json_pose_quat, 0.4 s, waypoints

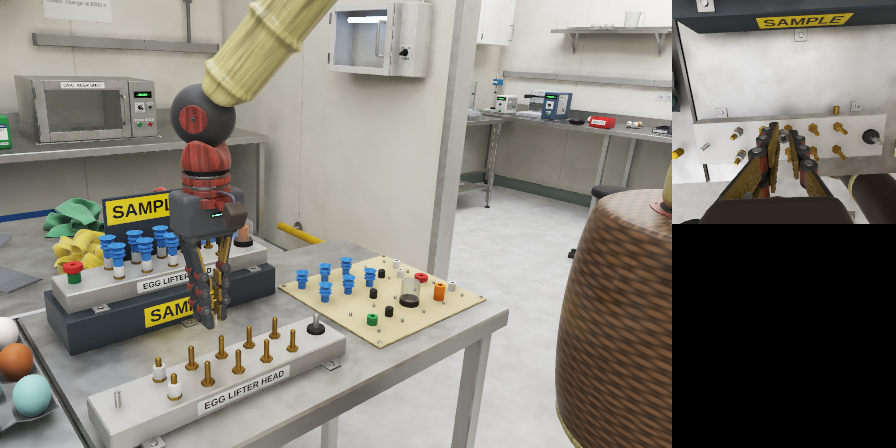R 484 512 961, -1 -1 -100, 7 -100 1, 13. Base. Camera -159 793 1319, 75 -59 -31, -60 -80 5
{"arm": {"position": [0.484, 0.512, 0.961], "rotation": [0.005, 0.999, 0.033, -0.004], "gripper": 0.013}, "base": [0.000, 0.000, 0.000]}

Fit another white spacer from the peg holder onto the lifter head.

{"arm": {"position": [0.471, 0.550, 0.955], "rotation": [0.000, 0.999, 0.033, -0.004], "gripper": 0.000}}
